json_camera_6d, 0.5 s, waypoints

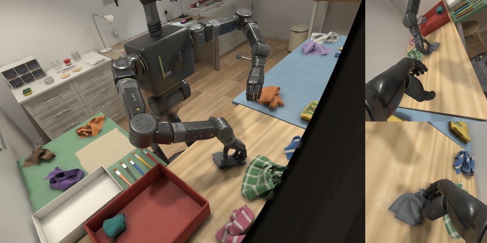R 224 166 978, -9 83 56, 92 -14 36, 34, tips 15 22 124, 21 71 125, 4 71 125, -13 71 122, -28 73 109. L 353 -136 1084, 14 79 59, 42 -59 69, 62, tips 15 -8 124, 21 -85 125, 4 -85 125, -13 -86 122, -28 -88 110. Base. Camera 1619, -17 -75 -64
{"right": {"position": [0.224, 0.166, 0.978], "rotation": [-0.373, -0.547, 0.749, 0.923, -0.139, 0.358], "gripper": 0.034, "thumb": [0.015, 0.022, 0.124], "index": [0.021, 0.071, 0.125], "middle": [0.004, 0.071, 0.125], "ring": [-0.013, 0.071, 0.122], "little": [-0.028, 0.073, 0.109]}, "left": {"position": [0.353, -0.136, 1.084], "rotation": [-0.895, -0.155, 0.417, 0.423, -0.587, 0.690], "gripper": 0.062, "thumb": [0.015, -0.008, 0.124], "index": [0.021, -0.085, 0.125], "middle": [0.004, -0.085, 0.125], "ring": [-0.013, -0.086, 0.122], "little": [-0.028, -0.088, 0.110]}, "base": [0.000, 0.000, 0.000]}

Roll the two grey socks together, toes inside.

{"right": {"position": [0.222, 0.166, 0.976], "rotation": [-0.373, -0.550, 0.747, 0.928, -0.218, 0.303], "gripper": 0.023, "thumb": [0.016, 0.034, 0.122], "index": [0.021, 0.066, 0.125], "middle": [0.004, 0.068, 0.125], "ring": [-0.013, 0.066, 0.122], "little": [-0.028, 0.069, 0.109]}, "left": {"position": [0.353, -0.136, 1.084], "rotation": [-0.896, -0.155, 0.417, 0.423, -0.587, 0.690], "gripper": 0.062, "thumb": [0.015, -0.008, 0.124], "index": [0.021, -0.085, 0.125], "middle": [0.004, -0.085, 0.125], "ring": [-0.013, -0.086, 0.122], "little": [-0.028, -0.088, 0.110]}, "base": [0.000, 0.000, 0.000]}
